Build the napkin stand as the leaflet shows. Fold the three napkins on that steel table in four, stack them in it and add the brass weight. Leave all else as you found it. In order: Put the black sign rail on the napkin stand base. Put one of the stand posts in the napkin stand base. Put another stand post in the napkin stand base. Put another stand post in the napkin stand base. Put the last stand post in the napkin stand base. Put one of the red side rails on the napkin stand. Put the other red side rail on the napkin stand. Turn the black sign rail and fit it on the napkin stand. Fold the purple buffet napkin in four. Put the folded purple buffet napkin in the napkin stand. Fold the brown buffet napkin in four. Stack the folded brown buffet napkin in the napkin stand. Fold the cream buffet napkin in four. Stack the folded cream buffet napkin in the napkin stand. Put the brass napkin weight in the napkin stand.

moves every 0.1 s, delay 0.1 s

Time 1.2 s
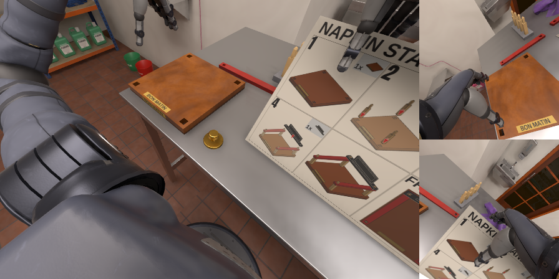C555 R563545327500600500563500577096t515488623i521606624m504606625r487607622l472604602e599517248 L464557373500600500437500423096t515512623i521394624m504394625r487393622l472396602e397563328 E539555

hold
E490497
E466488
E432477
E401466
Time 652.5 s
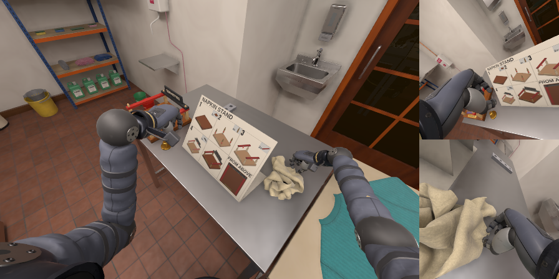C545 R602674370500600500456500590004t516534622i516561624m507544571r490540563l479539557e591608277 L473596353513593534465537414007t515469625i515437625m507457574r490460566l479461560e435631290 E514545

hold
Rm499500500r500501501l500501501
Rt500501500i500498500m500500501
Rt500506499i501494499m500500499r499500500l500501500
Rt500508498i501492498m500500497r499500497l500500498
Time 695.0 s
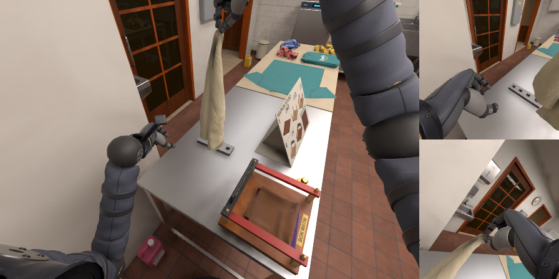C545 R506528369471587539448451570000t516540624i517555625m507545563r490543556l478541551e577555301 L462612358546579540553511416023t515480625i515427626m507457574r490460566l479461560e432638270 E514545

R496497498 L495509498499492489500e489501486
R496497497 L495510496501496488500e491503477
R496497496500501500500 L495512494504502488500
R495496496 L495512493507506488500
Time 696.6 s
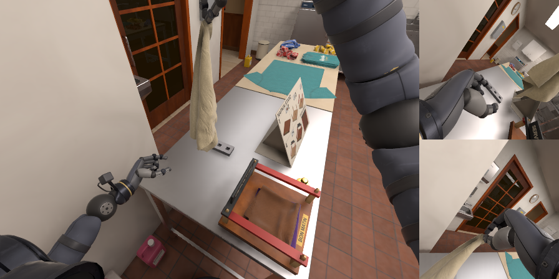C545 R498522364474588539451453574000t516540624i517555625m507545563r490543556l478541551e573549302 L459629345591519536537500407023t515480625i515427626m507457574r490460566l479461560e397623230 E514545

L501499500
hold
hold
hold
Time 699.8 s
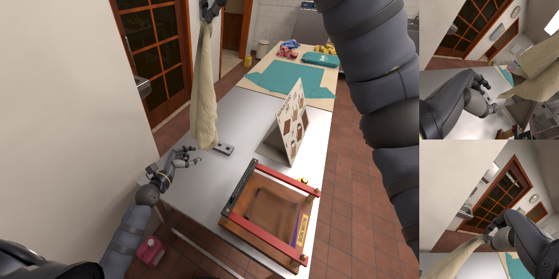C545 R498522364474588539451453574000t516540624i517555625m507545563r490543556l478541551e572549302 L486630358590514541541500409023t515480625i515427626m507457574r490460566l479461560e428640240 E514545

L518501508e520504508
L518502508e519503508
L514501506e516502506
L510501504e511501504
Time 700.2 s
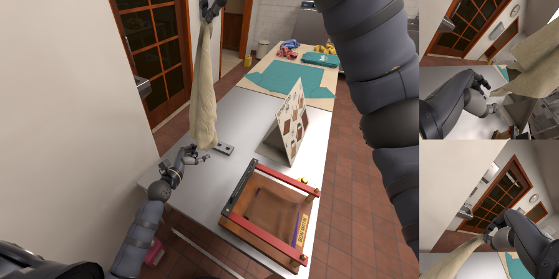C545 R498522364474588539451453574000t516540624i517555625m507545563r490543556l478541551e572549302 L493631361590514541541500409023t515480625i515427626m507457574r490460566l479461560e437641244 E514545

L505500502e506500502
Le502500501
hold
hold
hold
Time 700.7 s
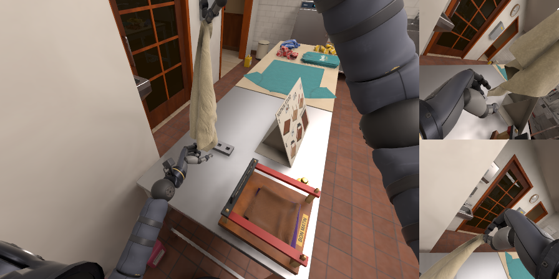C545 R498522364474588539451453574000t516540624i517555625m507545563r490543556l478541551e572549302 L496631362590514541541500409023t515480625i515427626m507457574r490460566l479461560e440642245 E514545

Lt500494500i500505500
Lt500493500
Li500506500
Lt500495500i500506500
Lt500495500i500506500
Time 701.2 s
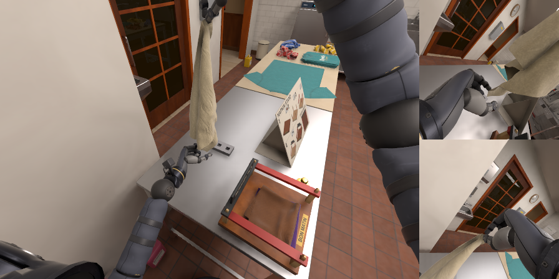C545 R498522364474588539451453574000t516540624i517555625m507545563r490543556l478541551e572549302 L495631362590514541541500409015t515474625i515431626m507457574r490460566l479461560e440642245 E514545

Lt500495500i500506500
Lt500495500i500506500
Lt500495500i501506500
Lt500495500i501506500
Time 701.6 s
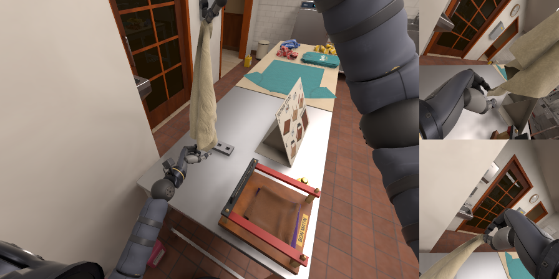C545 R498522364474588539451453574000t516540624i517555625m507545563r490543556l478541551e572549302 L495631362590514541541500409006t515469625i515439626m507457574r490460566l479461560e440642245 E514545

Lt500495500i501506500
Lt500495500i501506500
Lt500495500i501506500
Lt500494500i500504499
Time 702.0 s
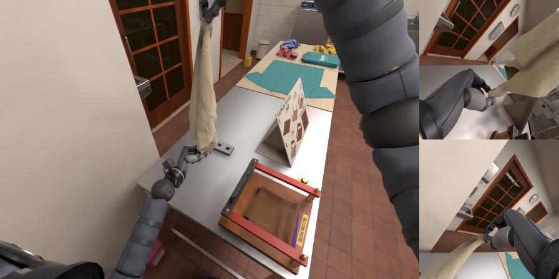C545 R498522364474588539451453574000t516540624i517555625m507545563r490543556l478541551e572549302 L495631362590514541541500409000t515463625i516445626m507457574r490460566l479461560e440642245 E514545

Lt500495498i500506498
Lt501491497i502511497m500500498r500500498l500499498
Lt501488495i502515495m500500497r500500497l501500497
Lm500500497r500500497l501499497
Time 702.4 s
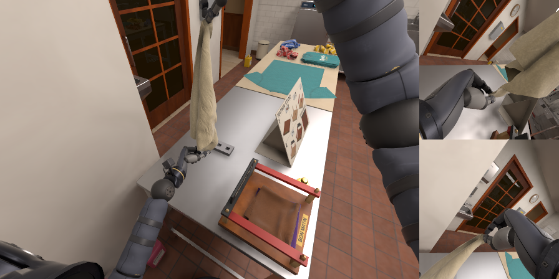C545 R498522364474588539451453574000t516540624i517555625m507545563r490543556l478541551e572549302 L495631362590514541541500409000t515461625i517447626m507457574r490460566l478461559e440642245 E514545

Li502513495m500500497r500500497l501499497
Lm500500497r500500497
Lm500500497r500500497l500500498
Lm500500497r500500497l500500498
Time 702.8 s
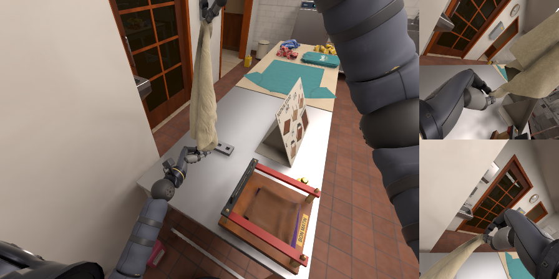C545 R498522364474588539451453574000t516540624i517555625m507545563r490543556l478541551e572549302 L495631362590514541541500409000t515462625i517449626m507457570r490460561l479460555e440642245 E514545

Lm500500497l500500498
Lm500500497r500499497l500499498
Lm500500497l500499498
hold
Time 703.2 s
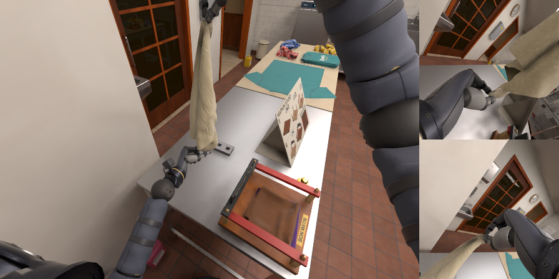C545 R498522364474588539451453574000t516540624i517555625m507545563r490543556l478541551e572549302 L495631362590514541541500409000t515462625i517448626m507456566r490460558l479460553e440642245 E514545

Lm500499498r499499499l500499499
Ll500499499
R501500500 Lm500499499r500499499
R503503504500502500500 L495497499499500502500r500498499e495500500
R507505509500504500500 L489494498498500504500e489499501
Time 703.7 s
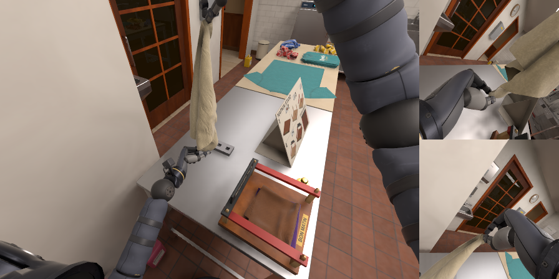C545 R498522364474588539451453574000t516540624i517555625m507545563r490543556l478541551e572549302 L495631362590514541541500409000t515462625i517448626m507455563r490458556l478458551e440642245 E514545

R511509516500506499500 L481491496497501506500e480498502
R513511520499507499500 L476489495497501508500e471497504
R514513522499507500500 L475487495496501508500e466495507
R514512522500508500500 L475486496496501508500
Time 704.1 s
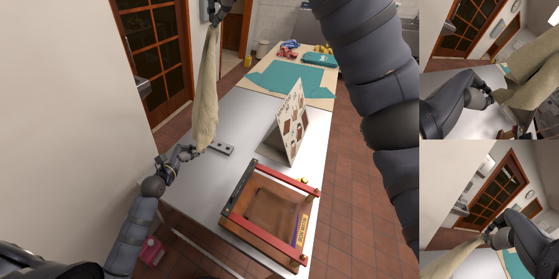C545 R503526370478589540457454578000t516540624i517555625m507545563r490543556l478541551e573550302 L488627360589523539540500409000t515462625i517448626m507455563r490457556l478458551e432641246 E514545

R515512522500508500500 L475487496496502509500
R515512521499508500500 L476487495497502509500
R515514521499508499500 L476486496497501508500
R514514521500508499500 L475485496496501508500
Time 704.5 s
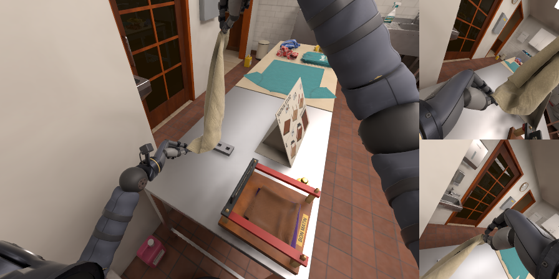C545 R509531379482589542466455583000t516540624i517555625m507545563r490543556l478541551e574552302 L477622358586537536538500408000t515462625i517448626m507455563r490457556l478458551e419638249 E514545

R514516520500508500500 L475484497496501509500
R513518519499508500500 L476484498496502509500
R513519518499507500500 L477484499496502509500
R512520516499506500500 L477483500496501509500
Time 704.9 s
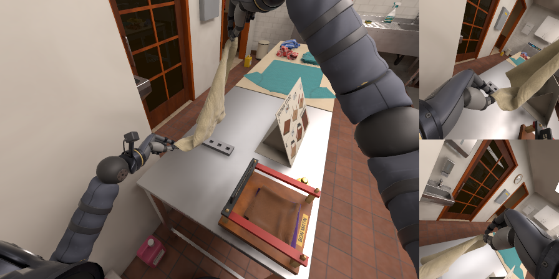C545 R516538388488590542476456587000t516540624i517555625m507545563r490543556l478541551e574554302 L466616357581549532537500407000t515462625i517448626m507455563r490457556l478458551e407633254 E514545

R512522515499505499500 L477482501497501510500
R511523514499504499500 L478481501497502510500
R510524513499504500500 L479481502497501509500
R510525512499504500500 L480482503496501509500
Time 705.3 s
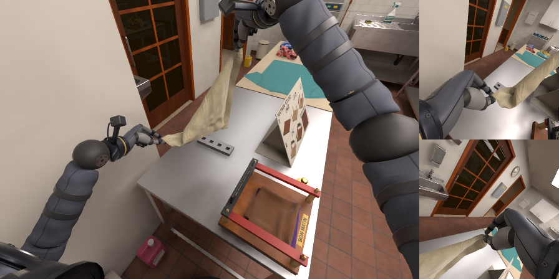C545 R521548395492591541483458589000t516540624i517555625m507545563r490543556l478541551e573558302 L456609357573562528535500406000t515462625i517448626m507455563r490457556l478458551e396625262 E514545

R509526510498504500500 L481481504496501509500
R509526510498504500500 L481481504497501509500
R508526510499504499500e502510498 L481481504497502509500
R508526509499504499500e502508499 L481481504496502509500
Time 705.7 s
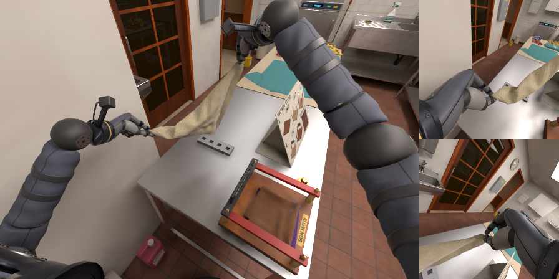C545 R525559400494592540488460591000t516540624i517555625m507545563r490543556l478541551e573564302 L447602358564573524534500406000t515462625i517448626m507455563r490457556l478458551e388616270 E514545

R509526509499504500500 L481481504497501509500
R509525509499503500500 L482482504497501509500
R507521508499502500500 L485485503497501507500
R504515505499502500500 L489489502498501505500
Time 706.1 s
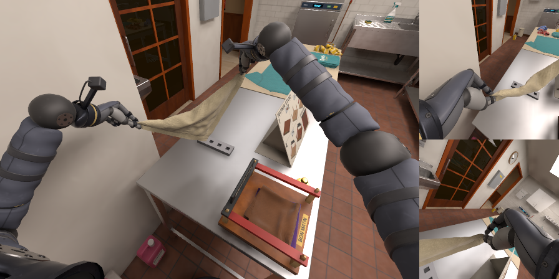C545 R529570404497592538493461592000t516540624i517555625m507545563r490543556l478541551e574568302 L438594360554582518532500405000t515462625i517448626m507455563r490457556l478458551e381605277 E514545

R502507502 L494494501
L498498500500500501500
hold
hold
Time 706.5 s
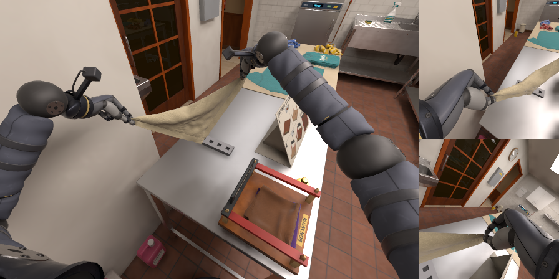C545 R530575405498593538494462592000t516540624i517555625m507545563r490543556l478541551e573569302 L435591361550585516531500405000t515462625i517448626m507455563r490457556l478458551e379600279 E514545

hold
R500500500
hold
hold
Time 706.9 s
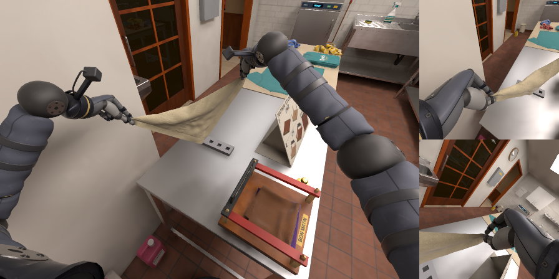C545 R530575405498593538494462592000t516540624i517555625m507545563r490543556l478541551e573569302 L435591361550585517531500405000t515462625i517448626m507455563r490457556l478458551e378600279 E514545

hold
Re503495500
Re509486499
Re511480499
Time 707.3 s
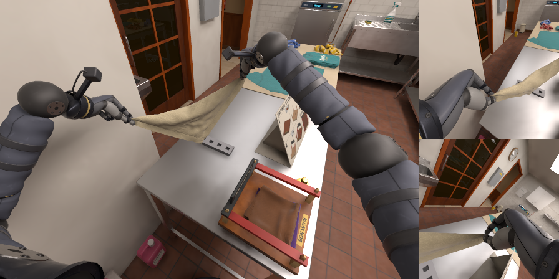C545 R530575405498593538494462592000t516540624i517555625m507545563r490543556l478541551e574569302 L435591361550585516531500405000t515462625i517448626m507455563r490457556l478458551e379600279 E514545

Re510478499
Re509478499
Re506477499
Re506477497
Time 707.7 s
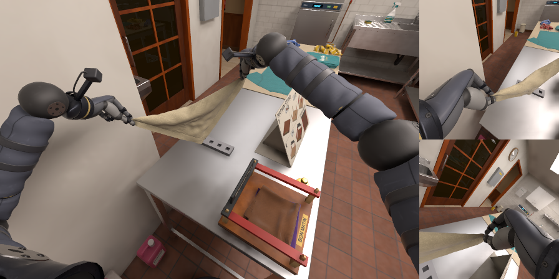C545 R530575406498593538494462592000t516540624i517555625m507545563r490543556l478541551e578560301 L435592361550585516531500405000t515462625i517448626m507455563r490457556l478458551e379601279 E514545

Re505472497 Le498498500
Re503475497
hold
hold
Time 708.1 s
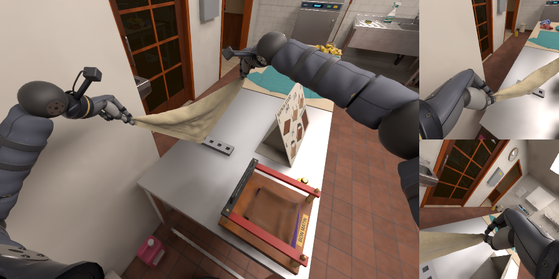C545 R530575406498593538494462592000t516540624i517555625m507545563r490543556l478541551e580550300 L435591361550585516531500405000t515462625i517448626m507455563r490457556l478458551e378600279 E514545

hold
hold
hold
hold
R504504500 L502501507500500501500
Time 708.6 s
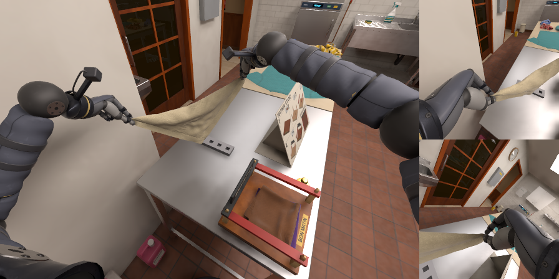C545 R530575405498593538494462592000t516540624i517555625m507545563r490543556l478541551e580549300 L435591361550585516531500405000t515462625i517448626m507455563r490457556l478458551e378600279 E514545

R508509502499500500500 L503504516499501503500
R513515504 L505507526498503506500
R515519504 L506509534498504507500
R516521504499500500500 L507509537499503508500
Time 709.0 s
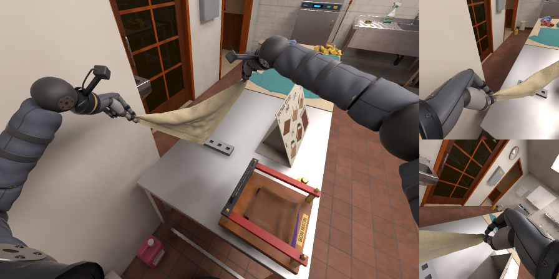C545 R533578406498593537494463593000t516540624i517555625m507545563r490543556l478541551e582551300 L436593367547587514529500404000t515462625i517448626m507455563r490457556l478458551e379596284 E514545

R516520504 L507509536499503508500
R517519504499500500500 L507509536498503508500
R516519503 L507510536498504507500
R516520503499500500500e505507498 L507511536499504508500e514501516
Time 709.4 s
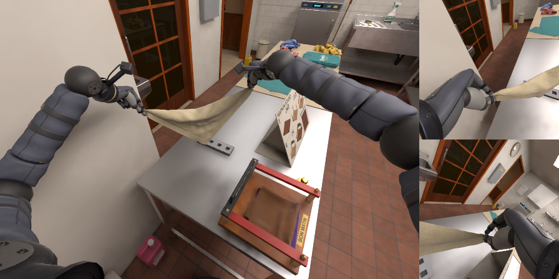C545 R540587408498593536494464593000t516540624i517555625m507545563r490543556l478541551e584556299 L438597383537593509525500403000t515462625i517448626m507455563r490457556l478458551e386594298 E514545

R515521502 L507512534499503508500e525499526
R511522498499501500500 L504514527498503508500
R507525495498501500500 L501519518498504506500
R501524491498501500500 L496521506500503504500
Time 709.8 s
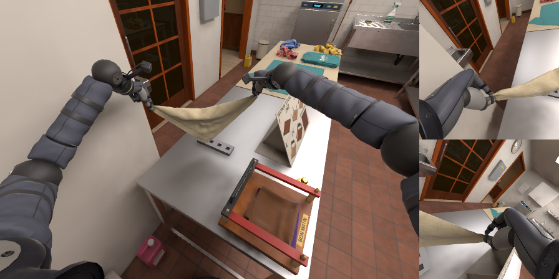C545 R546596408498594534495466594000t516540624i517555625m507545563r490543556l478541551e587560298 L441603397526596505519499402000t515462625i517448626m507455563r490457556l478458551e396593308 E514545

R496522487497501499500 L494521495501503503500
R493520485497502499500 L492521488500503502500
R491519484497502500500 L491521486500502501500
R491518484e506505496 L491520486500501501500
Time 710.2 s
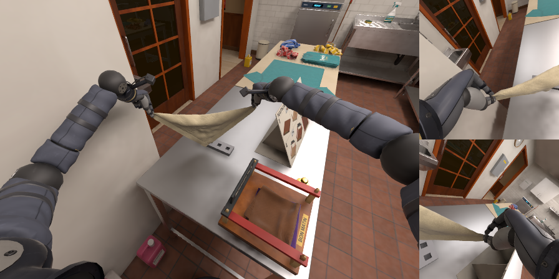C545 R545606403499595531496469595000t516540624i517555625m507545563r490543556l478541551e589565296 L438612396521598503514500401000t515462625i517448626m507455563r490457556l478458551e395596305 E514545

R492517484498501500500 L491519485500501500500
R491517483497501500500 L491518484500501500500
R489516482497501500500 L490518483500501500500
R489514482498501500500 L489517483500501500500
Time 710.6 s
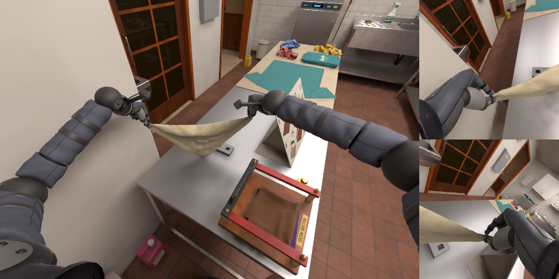C545 R541615396499596527498473596000t516540624i517555625m507545563r490543556l478541551e591568295 L434621390521598503512500401000t515462625i517448626m507455563r490457556l478458551e388598297 E514545

R490515482497501500500 L489517482500501500500
R491515482497501500500 L490517482
R491514483498501500500 L490517483499501500500
R490515482498501500500e501504499 L491518483
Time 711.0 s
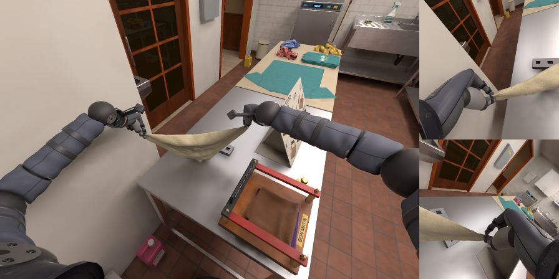C545 R537621388500597524500476597000t516540624i517555625m507545563r490543556l478541551e592572294 L429629382521598503511500401000t515462625i517448626m507455563r490457556l478458551e382598288 E514545

R489515482497501500500 L491518484500501500500
R490513483 L490519484
R491512484498501500500 L491519484
R492511485 L492519484
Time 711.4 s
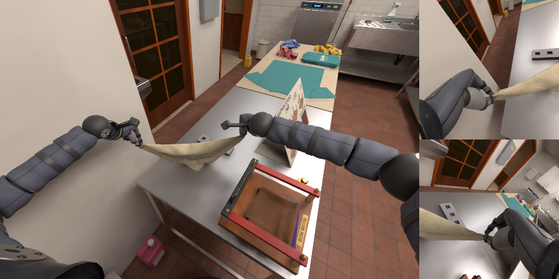C545 R532628381500598521501479598000t516541624i517555625m507545563r490543556l478541551e593574293 L425637375521598502510500400000t515462625i517448626m507455563r490457556l478458551e377596280 E514545

R491511485499501500500 L491520485
R491511484499501500500 L491520485
R491511484 L492520485
R491511484499501500500 L492520485
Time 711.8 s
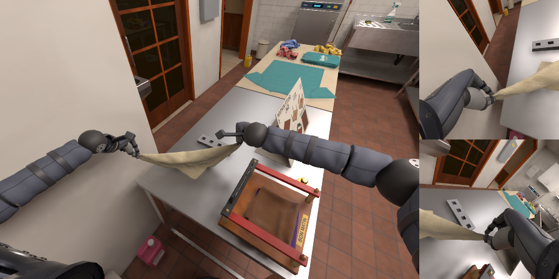C545 R528632374500598519503481598000t516541624i517555625m507545563r490543556l478541551e592577293 L421645369521598502510500400000t515462625i517448626m507455563r490457556l478458551e373594273 E514545

R491510485499501500500e498504500 L492521485
R491510485499501500500e497503501 L492520485e495496488
R491509484499501500500 L492521485
R491510483 L493521485
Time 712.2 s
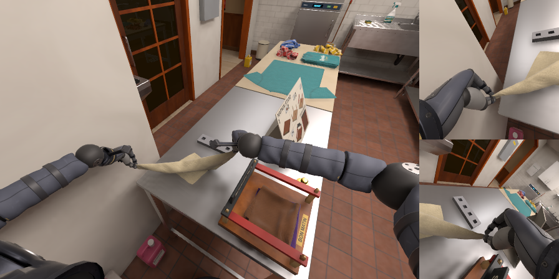C545 R524637368500598518504482598000t516541624i517555625m507545563r490543556l478541551e592580292 L418654362521598502510500400000t515462625i517448626m507455563r490457556l478458551e371593268 E514545

R490509483499502500500 L494521485500500499500
R490509483 L495521485500500498500
R490509484500502500500 L495521486501500498500
R492507486 L497517488
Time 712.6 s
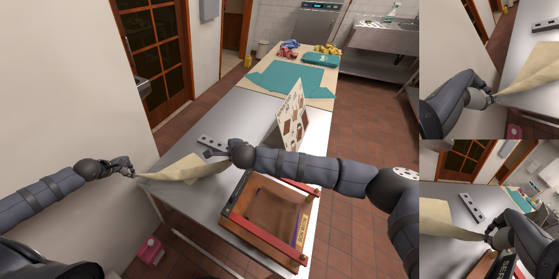C545 R520641360501599517506483598000t516541624i517555625m507545563r490543556l478541551e590583292 L415664356522597502509499400000t515462625i517448626m507455563r490457556l478458551e370594262 E514545

R494505490500501500500 L498512491500500499500
R497503495 L499506496
hold
L500500500
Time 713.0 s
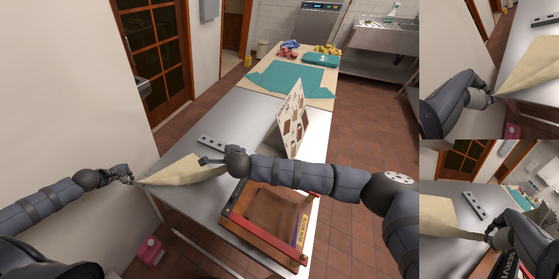C545 R517643356501599517508483598000t516541624i517555625m507545563r490543556l478541551e589586292 L414669352524597502509500400000t515462625i517448626m507455563r490457556l478458551e371596259 E514545

hold
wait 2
L500499500
L500498500t500492497i501506498m500500502r500501502l500501501
L499497499t500504499i499493500m500501506r500501504l501502505
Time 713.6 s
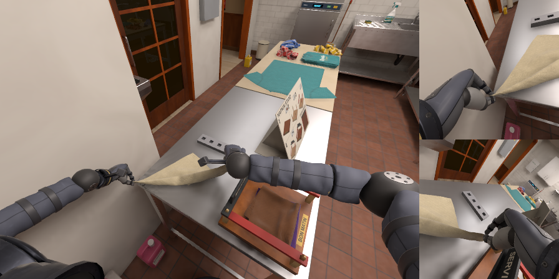C545 R517644356501599517508483598000t516541624i517555625m507545563r490543556l478541551e589586292 L414669352524597502509500400000t515462625i517448626m507455563r490457556l478458551e371596259 E514545

L498496499t500512500i498482501m500503509r500503507l501503506
L498496500t500513500i498482500m500501508r500502508l501502506
L499495500i499488499m500501504r500501505
L501492500500501501500t500504500i500497499m500500502r500500502
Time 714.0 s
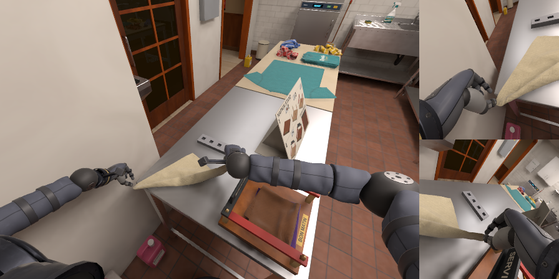C545 R517644356501599517508483598000t516541624i517555625m507545563r490543556l478541551e589586292 L413668352524597502509500400010t515471625i515434626m507458571r490460563l479461557e370594259 E514545

L503488502500502502500t500501500m499499502r500500501l500500501
L507482506500504503500r500500501l500500501
L510476509500505504500
L513475511500506505500
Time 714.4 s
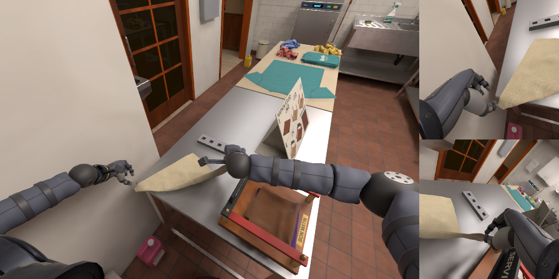C545 R517644356501599517508483598000t516541624i517555625m507545563r490543556l478541551e589586292 L415663353521598502506500400016t515475625i515431625m506457574r490460565l479461559e369591260 E514545

L516477512499507505500
L522482516500510505500
L527486520501513505500
L532493524501515504500
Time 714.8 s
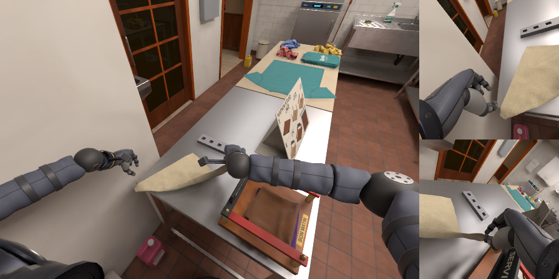C545 R517644356501599517508483598000t516541624i517555625m507545563r490543556l478541551e589586292 L421653359514599500495500400016t515475625i515431625m506457574r490460566l479461559e369589269 E514545

L535497526501516503500
L537499527501517503500
L538499527502517503500
L538499527502517503500
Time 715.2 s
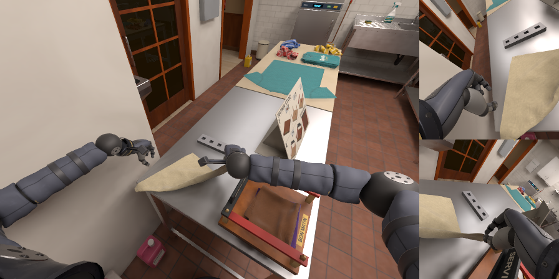C545 R517644356501599517508483598000t516541624i517555625m507545563r490543556l478541551e589586292 L436651369508600498471500404016t515475625i515431625m506457574r490460566l479461559e379599281 E514545

L537500527502517503500
L536501526502516503500
L535502525502516503500
L532506522501514502500
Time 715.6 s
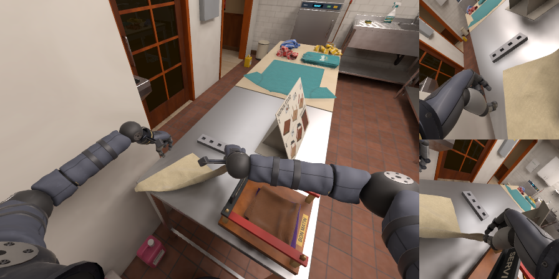C545 R517644356501599517508483598000t516541624i517555625m507545563r490543556l478541551e589586292 L450651379503600499451500413016t515475625i515431625m506457574r490460566l479461559e393606295 E514545

L527510518501511501500
L522514513501509501500
L519516511501508500500
L519518510500507500500
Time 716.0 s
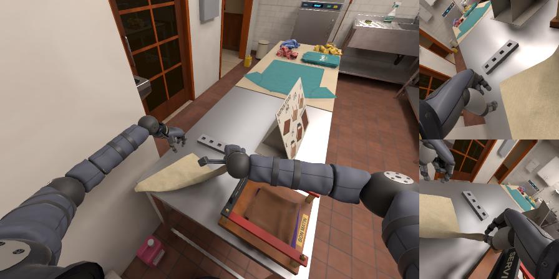C545 R517644356501599517508483598000t516541624i517555625m507545563r490543556l478541551e589586292 L464656389500600500433499425016t515475625i515431625m506457574r490460566l479461559e405608305 E514545

L518518510500507500500
L515514508501505500500
L510510505501504500500
L505505502
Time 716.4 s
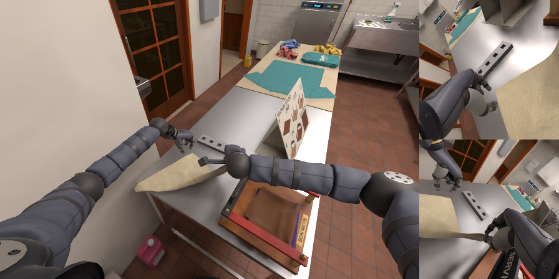C545 R517644356501599517508483598000t516541624i517555625m507545563r490543556l478541551e589586292 L471663393500600500426499432016t515475625i515431625m506457574r490460566l479461559e415609309 E514545

hold
hold
hold
L500502500500501500500
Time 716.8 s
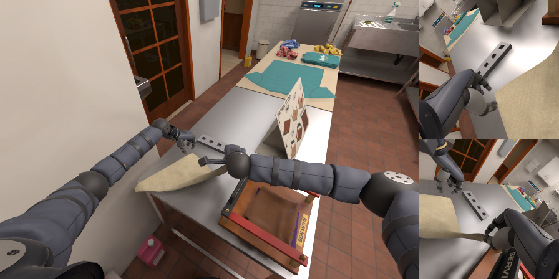C545 R517644356501599517508483598000t516541624i517555625m507545563r490543556l478541551e589586292 L473664394500600500425500434016t515475625i515431625m506457574r490460566l479461559e417610310 E514545

L500505500500502499500
L500508500501503499500
L500511499501504499500
L499512499501505498500
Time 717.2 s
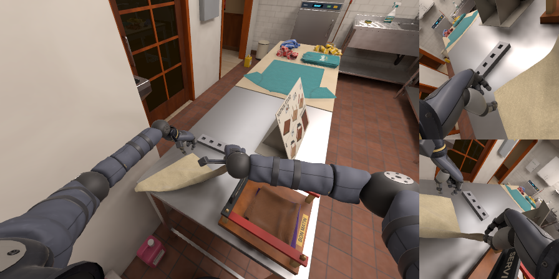C545 R517644356501599517508483598000t516541624i517555625m507545563r490543556l478541551e589586292 L473666394501600500424501436016t515475625i515431625m506457574r490460566l479461559e417610310 E514545

L500511499501505498500
L500509500501503499500
L500507500
L500506500
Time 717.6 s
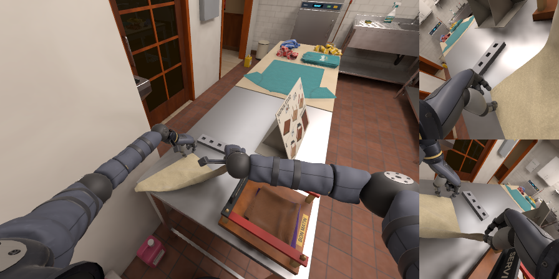C545 R517644356501599517508483598000t516541624i517555625m507545563r490543556l478541551e589586292 L473671394503600502419503441016t515475625i515431625m506457574r490460566l479461559e419611309 E514545

L500506499
L500505500
L500504500
hold
